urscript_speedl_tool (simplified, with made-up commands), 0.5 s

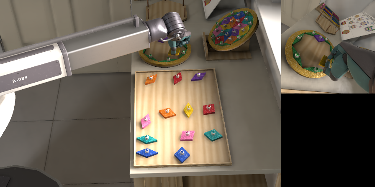R 83 1116 1424, 1 100 0, 25 0 97, 0, tips 17 36 104, 19 59 104, 7 34 77, -8 29 70, -17 31 62. Camera 1154, -3 68 73, 100 4 0

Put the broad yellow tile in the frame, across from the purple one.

speedl(in_tool([0.000, -0.002, 0.038, 0.01, 0.01, -0.02]), a=5)
rq_move(253)
set_thumb([0.000, 0.000, 0.000])
set_index([0.000, 0.000, 0.000])
set_middle([0.000, 0.000, 0.000])
set_ring([0.000, 0.000, 0.000])
set_little([0.000, 0.000, 0.000])
